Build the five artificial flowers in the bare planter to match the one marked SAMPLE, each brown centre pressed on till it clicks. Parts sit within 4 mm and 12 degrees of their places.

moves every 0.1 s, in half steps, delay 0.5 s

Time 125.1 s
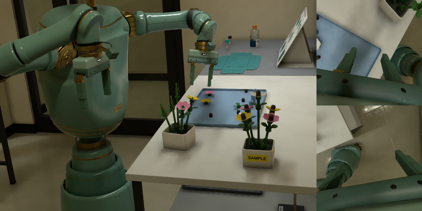C519 R447595543500600500457500410110e379566545 L529626659483594471401484507055e533575745

L511530573495538494500
L511532573496536496500
L511536577495536494500
L514540579495538494500
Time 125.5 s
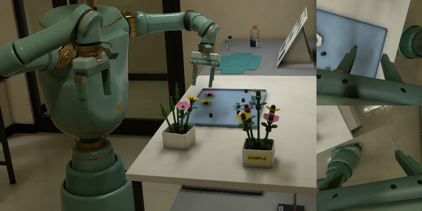C519 R447595543500600500457500410110e379566545 L532633676479594474407490536055e528579761

L514544579496536496500
L511548573496532496500
L510548561496526496500
L506542542498518498500
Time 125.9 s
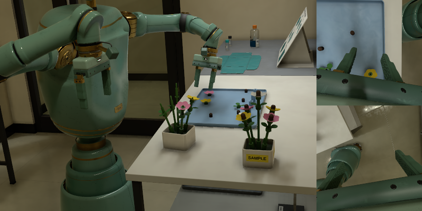C519 R447595543500600500457500410110e379566545 L535640692476594477421495561055e521582772

L504534524498512498500
L503520510500506498500
L500508504
hold
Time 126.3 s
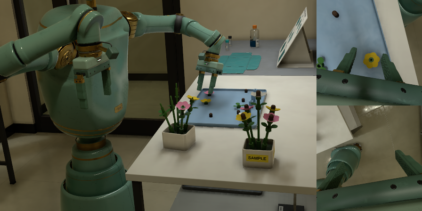C519 R447595544500600500457500410110e379566545 L537650707473594479437499578055e515584779

L498500500500500500500
hold
hold
L500508500
